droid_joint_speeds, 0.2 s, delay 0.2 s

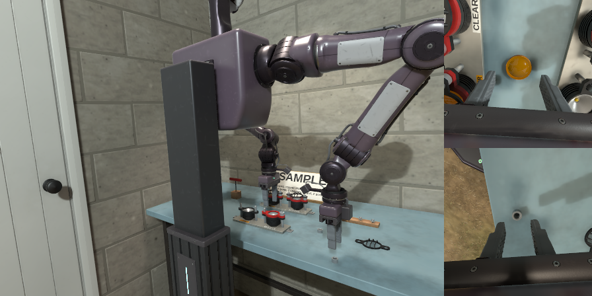R joints 52 89 -128 128 -18 -37 11, 130 -317 63, 0 0 -100, 100 1 0, 36. L joints 73 14 -118 94 -59 -19 79, 349 28 62, 0 0 -100, -100 -1 0, 63. Torso joints 884. Base. Camera -600 -560 439, 74 67 -11, 66 -75 -7

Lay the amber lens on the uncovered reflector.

[0.00, 0.02, 0.00, 0.00, -0.01, 0.01, -0.01, 0.67, 0.00, 0.00, 0.00, 0.00, 0.00, 0.00, 0.00, 0.42, 0.000, 0.000, 0.000, 0.00]
